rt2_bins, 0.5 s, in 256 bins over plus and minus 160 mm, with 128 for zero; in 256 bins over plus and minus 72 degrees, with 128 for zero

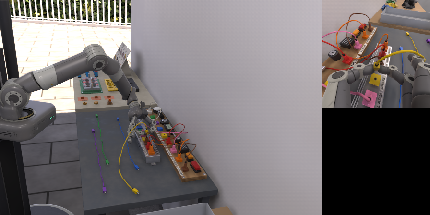R 607 287 89, 56 -61 -56, -74 -68 0, 7, tips 0 -16 157, 30 94 176, 0 14 160, -30 95 176. Base. Camera 910 -1108 863, -15 91 -39, 98 19 6

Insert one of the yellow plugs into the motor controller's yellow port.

0 117 140 122 128 128 128 255 128 128 128 128 128 128 128 128 128 128 128 128 128 128 128
